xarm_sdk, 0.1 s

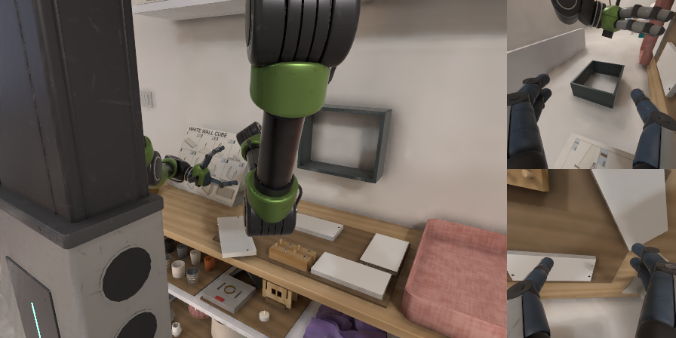R 521 71 893, 16 15 -98, -28 96 10, 115, tips 0 -66 146, 12 65 146, -12 65 147. L 567 288 971, 26 -88 40, 13 -38 -91, 119, tips 0 68 145, 12 -67 147, -12 -67 147. Base. Camera -293 -414 1314, 79 54 -30, 57 -82 1
right.set_servo_cartesian([521.2, 71.3, 893.5, 174.3, 11.2, -164.9])
right.set_gripper_position(772)
right.move_thumb(0.0, -66.5, 145.5)
right.move_index(11.5, 65.1, 146.3)
right.move_middle(-11.5, 65.3, 146.6)
left.set_servo_cartesian([566.6, 288.1, 971.2, -66.2, 1.0, -163.3])
left.set_gripper_position(799)
left.move_thumb(0.0, 68.3, 145.2)
left.move_index(11.5, -67.3, 146.6)
left.move_middle(-11.5, -67.3, 146.6)
base.move(0.0, 0.0, 0.0)

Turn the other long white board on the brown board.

right.set_servo_cartesian([542.2, 57.8, 894.7, 179.6, 1.9, -147.0])
right.move_thumb(0.0, -65.7, 145.2)
right.move_index(11.5, 65.1, 146.2)
right.move_middle(-11.5, 65.1, 146.1)
left.set_gripper_position(800)
left.move_thumb(0.0, 69.2, 145.5)
base.move(0.0, -0.1, 0.0)
